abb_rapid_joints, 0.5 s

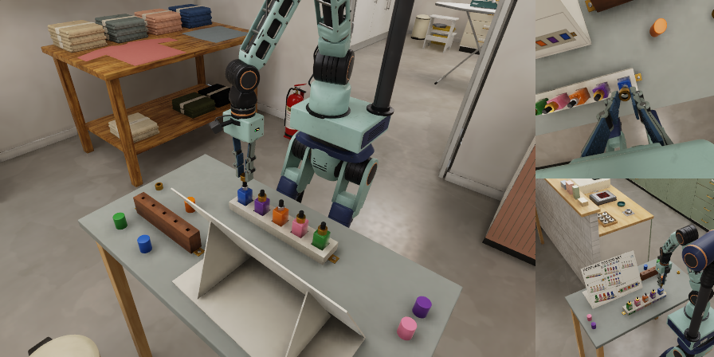R joints -16 22 -24 127 16 34 -21, 402 -35 135, 0 0 -100, 1 -100 0, 24. Torso joints 410. Base. Camera 994 540 701, -63 -52 -58, -65 76 2
MoveAbsJ [-15.8,21.6,-24.1,127.3,16.0,33.7,-20.7], vmax, fine, tool0;
g_MoveTo 23.6;
Set_torso [410.1];
Set_base [0.0,0.0,0.0];

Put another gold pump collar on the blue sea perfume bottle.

MoveAbsJ [-15.0,22.5,-23.5,127.5,16.9,32.7,-21.7], vmax, fine, tool0;
g_MoveTo 12.8;
